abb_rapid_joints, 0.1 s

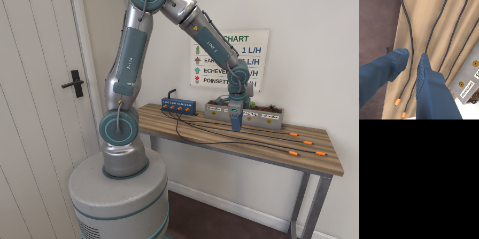R joints 49 12 122 27 35 17, 391 -318 99, 35 0 -94, 94 6 35, 19. Torso joints 29. Base. Camera -389 -491 432, 80 48 -37, 51 -86 -1
MoveAbsJ [49.1,11.6,122.4,26.7,35.1,17.2], vmax, fine, tool0;
g_MoveTo 18.6;
Set_torso [28.9];
Set_base [0.0,0.0,0.0];

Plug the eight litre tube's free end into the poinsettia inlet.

MoveAbsJ [50.2,12.6,121.0,27.4,35.6,16.2], vmax, fine, tool0;
